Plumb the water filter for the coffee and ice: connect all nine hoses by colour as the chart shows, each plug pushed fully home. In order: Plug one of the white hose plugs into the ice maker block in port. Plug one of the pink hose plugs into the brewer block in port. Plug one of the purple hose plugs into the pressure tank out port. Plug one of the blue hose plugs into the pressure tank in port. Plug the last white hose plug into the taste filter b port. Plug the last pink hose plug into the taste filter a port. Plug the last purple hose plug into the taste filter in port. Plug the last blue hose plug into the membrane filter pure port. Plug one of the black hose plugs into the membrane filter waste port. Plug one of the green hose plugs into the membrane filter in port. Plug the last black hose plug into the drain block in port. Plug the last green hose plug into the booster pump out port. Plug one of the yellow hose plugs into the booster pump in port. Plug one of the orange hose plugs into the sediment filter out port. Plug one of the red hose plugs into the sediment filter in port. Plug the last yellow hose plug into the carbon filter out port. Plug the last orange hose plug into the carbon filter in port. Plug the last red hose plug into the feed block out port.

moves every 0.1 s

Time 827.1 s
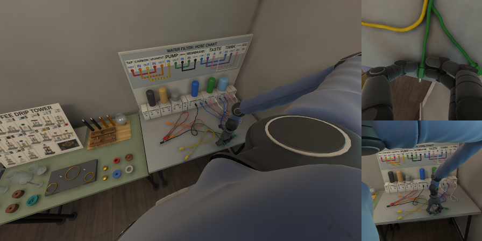C552 R581725368501600498586500552014t500481658i515517659m485518660e653558350 E466552

Rt500503500i500496501m500495500
Rt500498500i500496501m500501500
Ri500496501
Ri500496500
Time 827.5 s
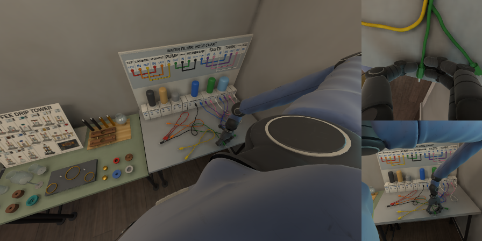C552 R581725368501600498586500552013t500480658i515513659m485517660e653558350 E466552

Ri500496500m500501500
Ri500496501
R499501498i500496501
Ri500496501
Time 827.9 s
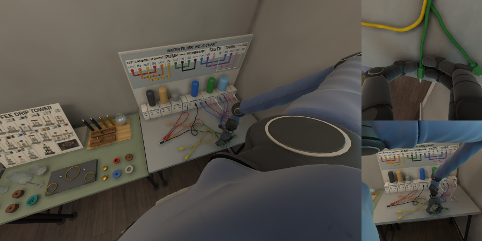C552 R581725368501600498586500552012t500479658i515510659m485517660e653558350 E466552

Ri500496501
Ri500496501
Ri500496501
Ri500496501
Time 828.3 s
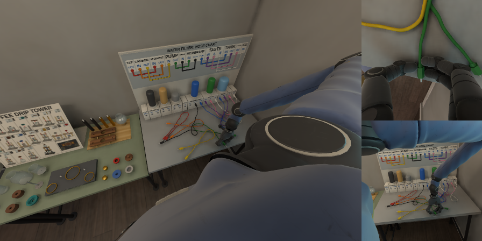C552 R581725368501600498586500552011t500479658i515507660m485518660e653558350 E466552

Ri500496500
Rt500504499i500499499m500498499
R499501498t500510496i500495497m500494497
Rt500515493i500491495m500490495
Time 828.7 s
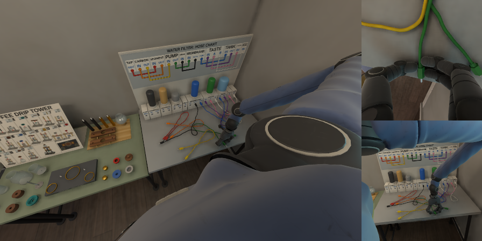C552 R581725368501600498586500552009t500481658i515507659m485517659e653558350 E466552

Rt500515493i500489495m500489495
Ri500489495
R500500498m500489495
hold
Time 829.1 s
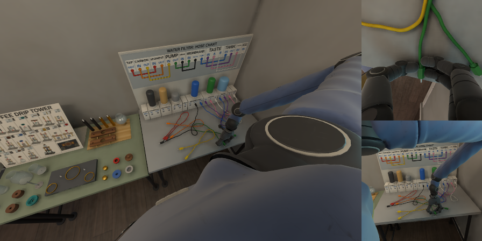C552 R581725368501600498586500552007t500482658i515507659m485516659e653558350 E466552

Rt500514492i500489494
hold
R499493499500503500500
R498479501500507500500
R495465505500515501500t500511495i500491496m500491497
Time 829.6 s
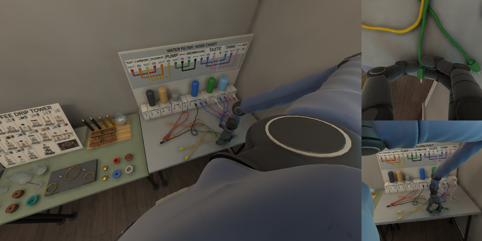C552 R580721368501600498588501547006t500482658i515507659m485516659e655557348 E466552

R491459508499524502500t500510495
R489459512499530502500t500512494i500490495m500490496
R488463513499532502500t500514492i500488493m500488494
R488465513499532502500t500515492i500487493
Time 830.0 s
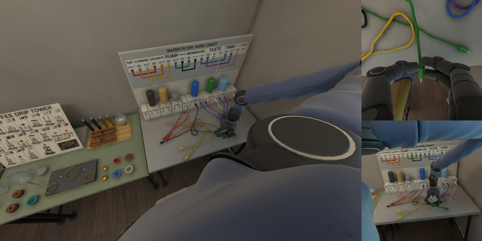C552 R576704373496600497600504506007t500482658i515507660m485516660e660552341 E466552

R488466513500532502500
R488466513501532503500m500488494e508497485
R489467512501532503500e509499485
R487470513502532505500
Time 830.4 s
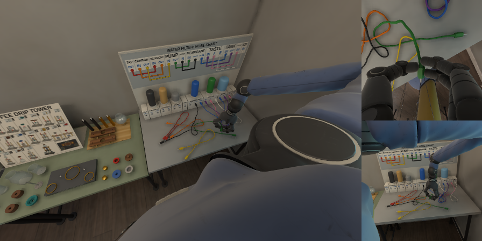C552 R571689379491600501590508457006t500482659i515506660m485516660e664550335 E466552

R486474515503532507500
R484480517503532507500
R481487521503532505500
R478493525502532504500
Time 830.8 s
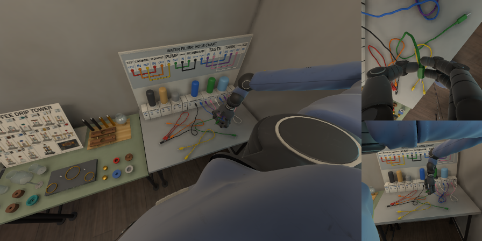C552 R564680388485598511558518420006t500482659i515506660m485516660e664550334 E466552

R477497526501532503500
R476499526501532502500
R476500526501532502500
R476502526501532500500
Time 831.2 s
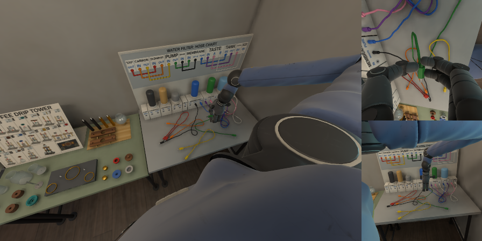C552 R555680399488598518518520404006t500482659i515506660m485516660e656553347 E466552

R477506524500532498500
R477511524500533497500e457509548
R478515524500532496500
R478516524501532495500
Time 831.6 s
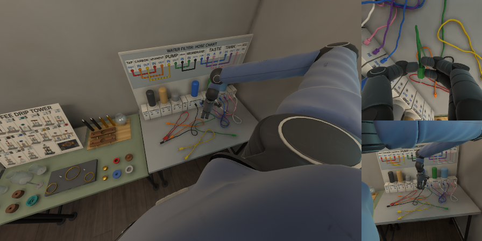C552 R544686412502598520464519409006t500482659i515506660m485516660e638558367 E466552

R479518522502532496500
R478518523503533497500
R479518523502533497500e450514533
R480519524502532497500e448514530
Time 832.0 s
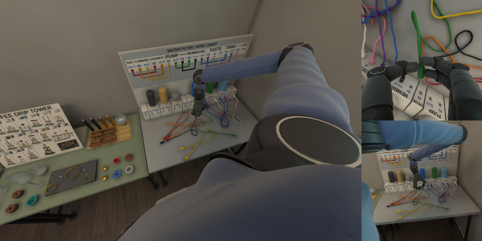C552 R536694421514597518429523433006t500482659i515506660m485516660e616564383 E466552

R479521529503532497500e445515528
R479524534502527497500
R481526539502518496500
R485524536502510497500
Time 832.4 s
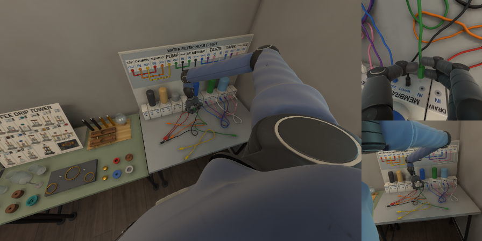C552 R527707438527596510408529472006t500482659i515506660m485516660e592571394 E466552

R491517526502504498500
R496509516
R498502505
Rt500514492i500489494m500488495
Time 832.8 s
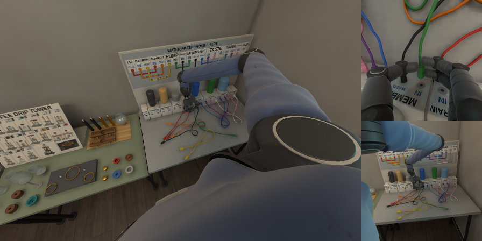C552 R524712446529595510408531476006t500482659i515506660m485516660e584575396 E466552

R500498498t500511494i500491495m500491496
hold
hold
hold
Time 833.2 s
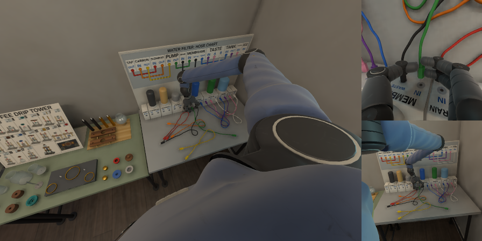C552 R524712446529595511408531476006t500482659i515506660m485516660e584575396 E466552

R501497497
hold
hold
hold
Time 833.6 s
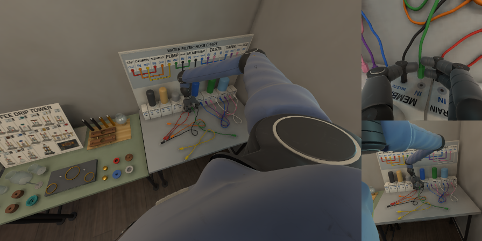C552 R524712446529595511408530476006t500482659i515506660m485516660e585575396 E466552

R499498500
R499498502500499499500
R498497504499499499500
R498498504
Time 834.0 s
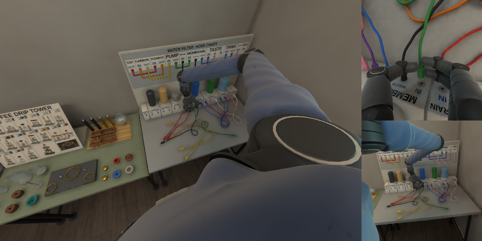C552 R524712448529595510408531475006t500482659i515506660m485516660e584575396 E466552

R498498504
R498498504
R498498504
R498498504t500512493i500490494m500490495
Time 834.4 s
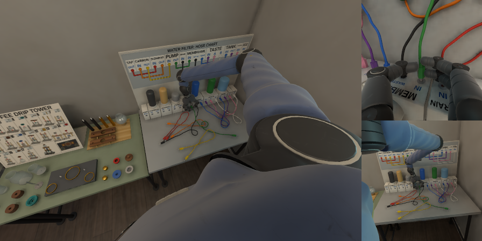C552 R523712450529595510408531475006t500482659i515506660m485516660e582575397 E466552

R498498504t500513493i500489494m500489495
R498498505t500515491i500488493m500488494
R498498506i500487493m500487494
R498498506e493499502
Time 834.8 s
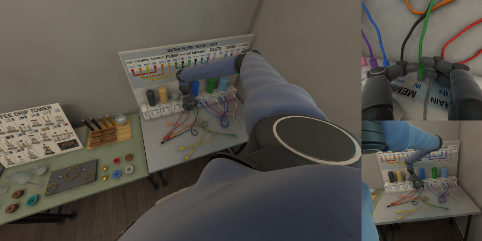C552 R523712451529595510408531475006t500482659i515506660m485516660e580575397 E466552

R498498507501499500500t500515491
R497497508502498501500
R497497508502497501500
R498498507502498501500
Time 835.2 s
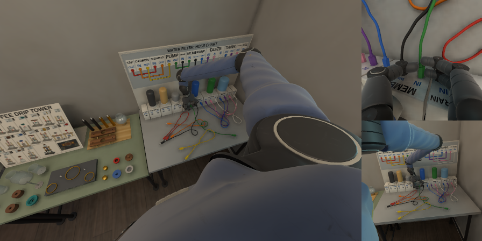C552 R522712453528595513409531472006t500482659i515506660m485516660e580575398 E466552

R498498504501499501500
R498498505501499500500
hold
hold
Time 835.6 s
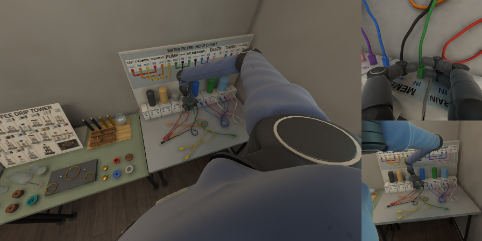C552 R522712453528595515410531471006t500482659i515506660m485515660e581574398 E466552

R500498501t500514492i500489493m500489494
R501498498t500507496i500499497m500496497
R501498497t500497500i500512499m500504499
Rt500493501i500516500m500507500
